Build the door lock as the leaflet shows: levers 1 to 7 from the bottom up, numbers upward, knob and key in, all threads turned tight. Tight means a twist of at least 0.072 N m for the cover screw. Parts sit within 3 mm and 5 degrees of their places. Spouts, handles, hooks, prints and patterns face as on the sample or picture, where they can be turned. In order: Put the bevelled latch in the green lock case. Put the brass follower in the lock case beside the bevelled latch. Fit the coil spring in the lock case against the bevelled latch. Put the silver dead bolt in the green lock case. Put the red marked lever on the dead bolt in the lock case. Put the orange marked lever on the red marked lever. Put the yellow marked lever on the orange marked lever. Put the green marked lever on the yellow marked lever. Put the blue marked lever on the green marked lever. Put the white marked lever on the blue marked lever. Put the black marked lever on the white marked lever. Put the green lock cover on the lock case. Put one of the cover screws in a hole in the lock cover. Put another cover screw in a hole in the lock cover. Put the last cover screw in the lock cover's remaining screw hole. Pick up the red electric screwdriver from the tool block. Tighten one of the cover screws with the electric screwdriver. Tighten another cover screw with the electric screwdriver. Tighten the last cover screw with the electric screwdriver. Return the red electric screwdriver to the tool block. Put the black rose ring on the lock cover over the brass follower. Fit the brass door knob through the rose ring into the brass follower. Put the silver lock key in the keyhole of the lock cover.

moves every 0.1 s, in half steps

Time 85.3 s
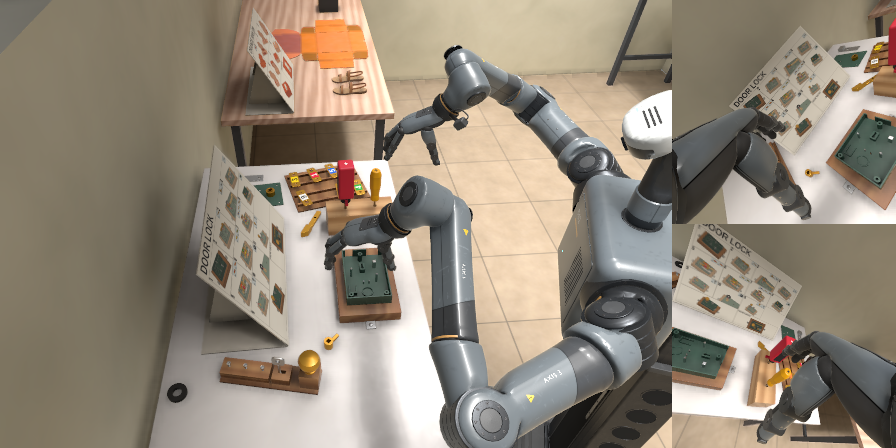C544 R550680495500600500404500528096t517487622i529606624m506607625r482607621e635671538 L517687416500600499596500471096t517513622i529394623m506393625r482393621e554677327

hold
R500498500 L500496500
R500490500e500490500 L500490500e500490500
R500478500e500478500 L500480500e500478500
R502468499e500468500 L500470500e500468500
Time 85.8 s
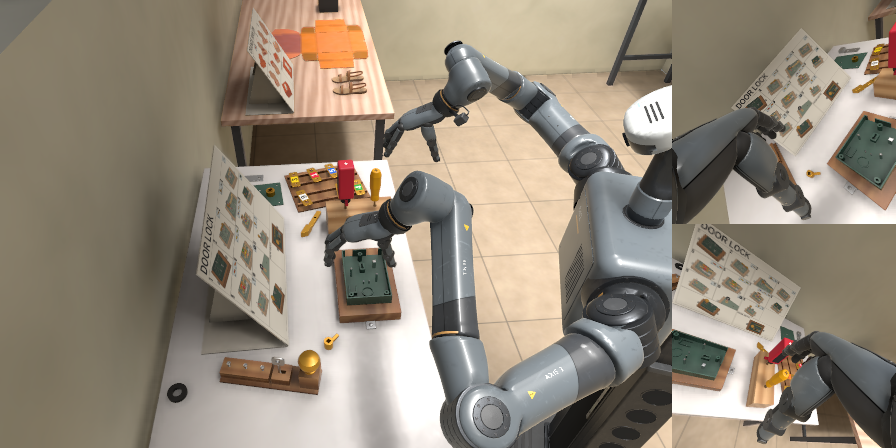C544 R550677495500600500404500528096t517487622i529606624m506607625r482607621e635669538 L517684416500600499596500471096t517513622i529394623m506393625r482393621e554674327

R502460499e500462500 L502460499e500462500
R500454500e498458501 L502452499e499458502
R500450500e498456499 L500450500e500456500
R500454500e498456501 L500454500e500456500
R500456500e500456500 L500456500e500456500
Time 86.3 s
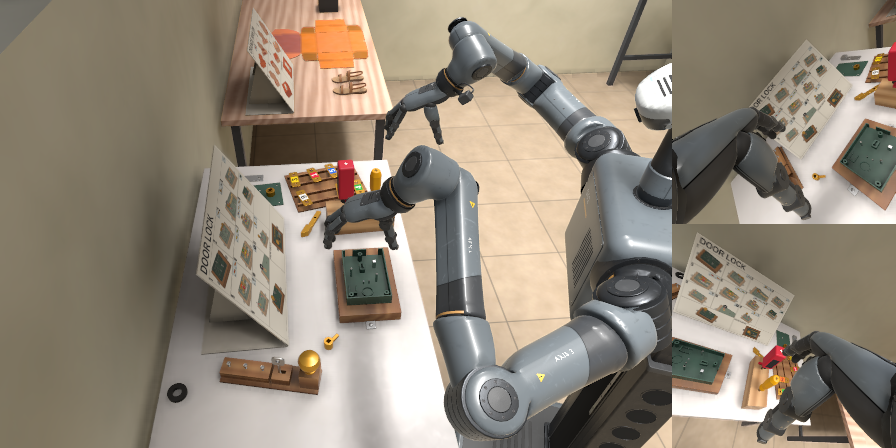C544 R550664495500600500404500528096t517487622i529606624m506607625r482607621e635657538 L517671416500600499596500471096t517513622i529394623m506393625r482393621e554663327

R500454500e500456500 L500454500e500456500
R500454500e500456500 L500456500e500456500
R500460500e500458500 L502460499e500458500
R500460500e500458500 L500460500e500460500
R500458500e500456500 L500458500e500458500
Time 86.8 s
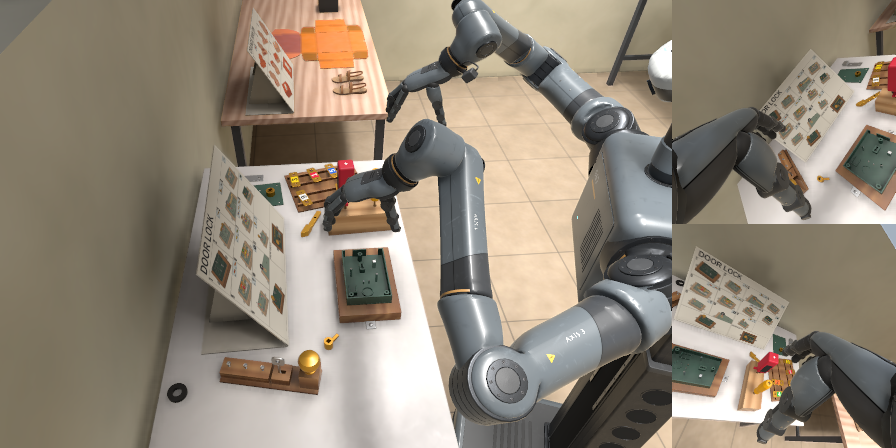C544 R550653495500600500404500528096t517487622i529606624m506607625r482607621e635645538 L517660416500600499596500471096t517513622i529394623m506393625r482393621e554651327

R500456500e500456500 L500456500e500456500
R502458499e500458500 L502456499e500456500
R501454498e500456500 L500454500e500454500
R499456498e500456500 L500458500e500456500
R500458500e500458500 L499460498e500460500
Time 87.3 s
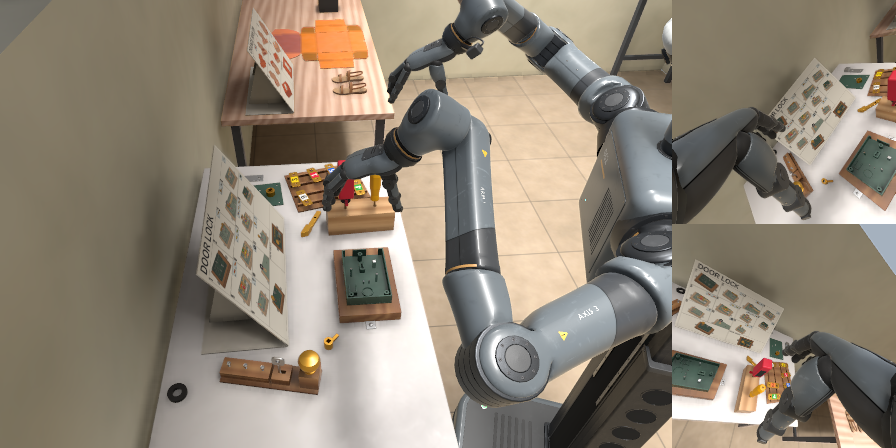C544 R550640495500600500404500528096t517487622i529606624m506607625r482607621e635633538 L517647416500600499596500471096t517513622i529394623m506393625r482393621e554638327

R500464500e502464499 L499462498e502462499
R500460500e500460500 L500460500e500460500
R500458500e500458500 L501458502e500458500
R500458500e500458500 L502458499e500458500
R500460500e502460499 L502460499e502460499
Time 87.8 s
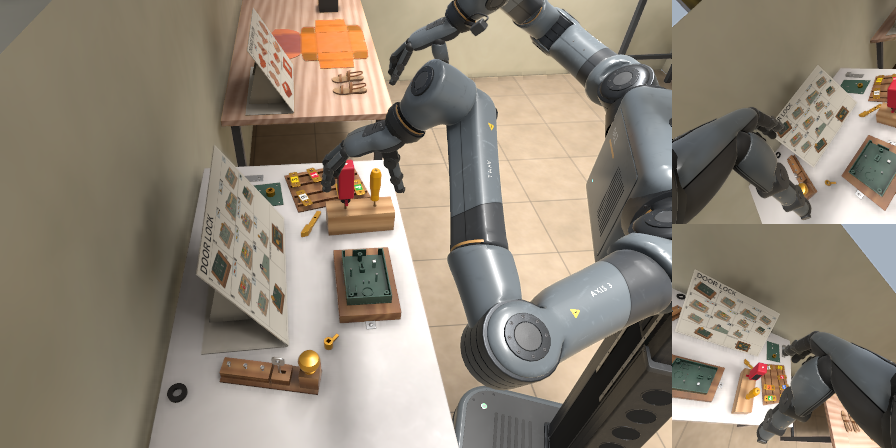C544 R550629495500600500404500528096t517487622i529606624m506607625r482607621e635622538 L517636416500600499596500471096t517513622i529394623m506393625r482393621e554627327

R502468499e504462501 L500468500e501464498
R502478499e506470500 L500478500e503470497
R500490500 L500490500
R500498500
L500500500
